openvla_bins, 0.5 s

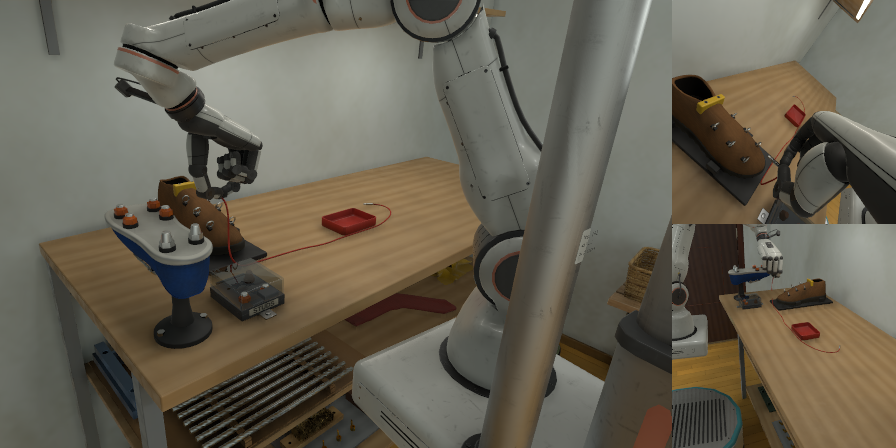R -217 -47 876, -4 93 37, 61 -27 74, 0, tips 25 57 154, 26 75 157, 10 64 92, -14 60 81, -31 59 74. Base. Camera 445, 4 -93 -37

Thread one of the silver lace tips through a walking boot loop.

129 141 134 128 130 128 0 128 128 128 128 128 128 128 128 128 128 128 128 128 128 128 128 128 128
